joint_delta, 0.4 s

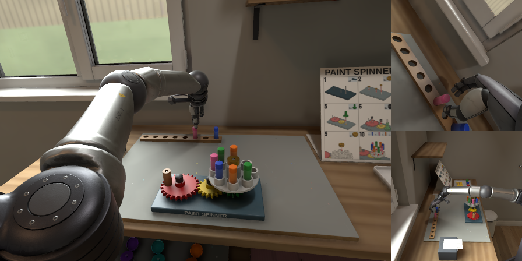R joints 106 11 -60 49 -97 49 132, 626 -467 85, 0 0 -100, 96 -29 0, 28, tips 12 19 105, 20 60 106, 5 59 105, -8 34 55. Torso joints 695. Base. Camera -146 -245 435, 87 -25 -43, -30 -95 -6

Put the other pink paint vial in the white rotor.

R477500511493511482494497t500502500i500498500m500499500r500500499
